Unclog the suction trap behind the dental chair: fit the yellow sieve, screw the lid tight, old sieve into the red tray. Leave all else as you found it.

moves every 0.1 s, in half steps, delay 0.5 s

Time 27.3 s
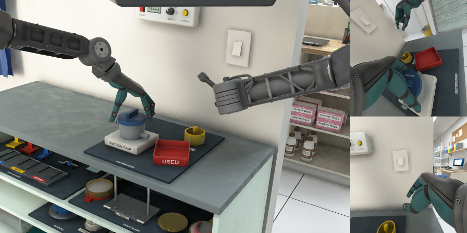C520 R540587525474567570569463562010t515529625i515565626m506543574r490540566e605523437 L474605530499600500401499484096t515511624i521396625m504396625r487395622e389524473

L501498506498616500500e584482576
L501498506498614502500
L503498508500614502500
L503498506500616502500e568476546
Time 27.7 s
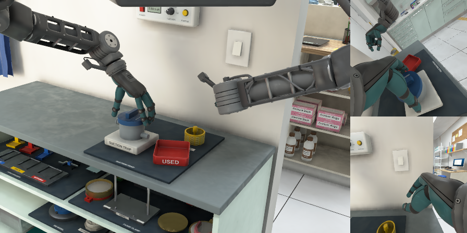C520 R540587525474567570569463562010t515529625i515565626m506543574r490540566e605523437 L474605531500600501416500555096t515511624i521396625m504396625r487395622e398523488

L503498506500616502500e560464545
L503496506500590502500
L502498504500546502500
hold
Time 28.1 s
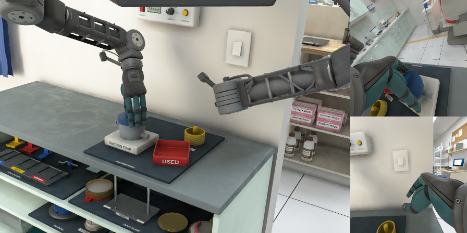C520 R540587525474567570569463562010t515529625i515565626m506543574r490540566e605523437 L473605531501600500474500596096t515511624i521396625m504396625r487395622e414520502

hold
hold
hold
hold
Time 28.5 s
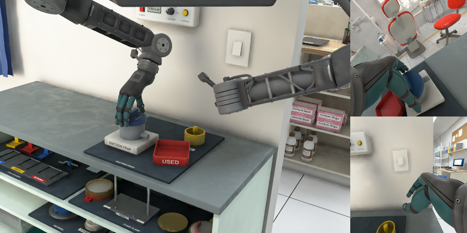C520 R540587525474567570569463562010t515529625i515565626m506543574r490540566e605523437 L474604533500600500557500582096t515511624i521396625m504396625r487395622e425514511

L502500498
hold
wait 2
Lt500493501i500505501m500506500r500506500
Lt500487501i500511501m500512500r500512500
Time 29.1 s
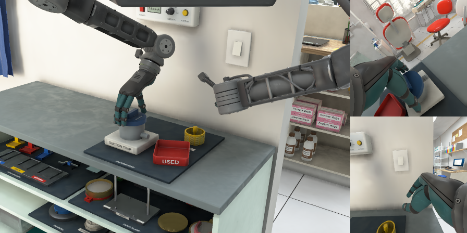C520 R540587525474567569569463562010t515529625i515565626m506543574r490540566e605523437 L474604533500600500561500579096t515511624i521396625m504396625r487395622e426514511

Lt500487501i500512500m500512500r500512500
Li500509499m500512500r500512500
Lt500497501i500501501m500502500r500502500
Lt500478502i500511502m500506500
Lt501458500i500521502m500511500
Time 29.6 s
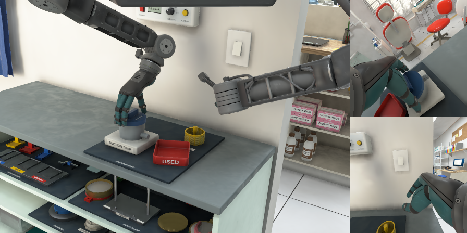C520 R540587525474567569569463562010t515529625i515565626m506543574r490540566e605523437 L474604533500600500561500579096t515510624i521398625m504397625r487396622e426514511

Lt502454497i499526500m500514499
L500500500500492500500t502455496i499527500m501516499r500501500
L498500496500454500500i499528499m501517498
L499500494500412498500t502457495e462516479
